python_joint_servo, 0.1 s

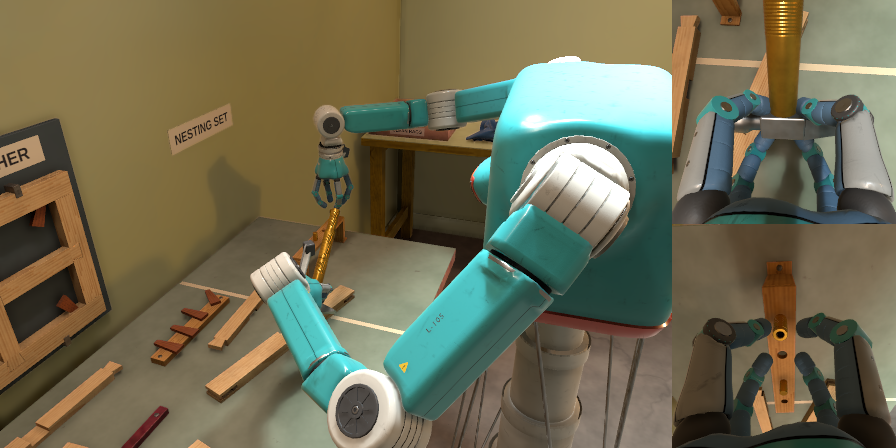R joints 58 44 -51 71 70 -91 -99, 550 -305 913, -1 -1 -100, -67 75 0, 33, tips 0 -24 123, 23 0 123, 0 23 123, -24 0 123. L joints 29 34 -36 99 -107 65 -92, 440 97 882, 10 -69 -72, -70 -56 44, 28, tips 0 21 121, 21 0 121, 0 -21 121, -21 0 121. Torso joints 509. Base. Camera 70 853 1482, 34 -83 -45, -93 -36 -4
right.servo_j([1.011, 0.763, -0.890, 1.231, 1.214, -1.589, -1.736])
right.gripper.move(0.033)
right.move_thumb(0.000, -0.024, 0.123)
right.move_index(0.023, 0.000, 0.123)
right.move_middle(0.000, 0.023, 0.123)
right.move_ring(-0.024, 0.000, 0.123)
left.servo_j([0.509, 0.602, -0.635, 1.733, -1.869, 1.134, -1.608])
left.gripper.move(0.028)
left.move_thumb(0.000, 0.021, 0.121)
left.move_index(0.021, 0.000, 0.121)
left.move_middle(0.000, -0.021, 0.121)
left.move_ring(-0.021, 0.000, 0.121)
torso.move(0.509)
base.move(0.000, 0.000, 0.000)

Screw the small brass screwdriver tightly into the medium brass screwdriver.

right.servo_j([1.009, 0.765, -0.890, 1.236, 1.214, -1.588, -1.732])
right.gripper.move(0.034)
right.move_index(0.023, 0.000, 0.122)
left.servo_j([0.506, 0.603, -0.630, 1.735, -1.861, 1.130, -1.613])
left.gripper.move(0.012)
left.move_thumb(0.002, -0.007, 0.103)
left.move_index(-0.018, 0.008, 0.087)
left.move_middle(0.010, 0.009, 0.101)
left.move_ring(0.010, 0.010, 0.099)
